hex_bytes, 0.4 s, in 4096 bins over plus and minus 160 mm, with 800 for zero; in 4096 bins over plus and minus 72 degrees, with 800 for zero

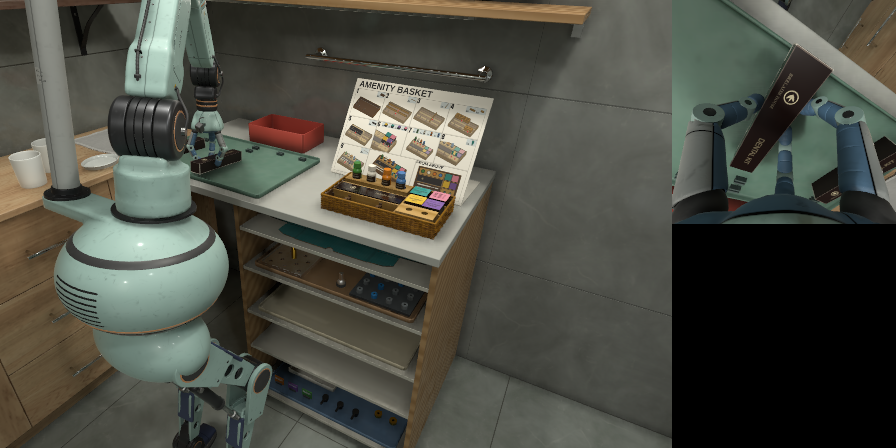R -374 516 1285, -5 99 -11, -87 1 49, 39, tips 0 -33 146, 20 14 145, -21 14 145. Base. Camera 1390, 1 50 87, 100 -2 0

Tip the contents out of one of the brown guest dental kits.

7F87FF8718017F6801D50800800800800800800800800800800800800
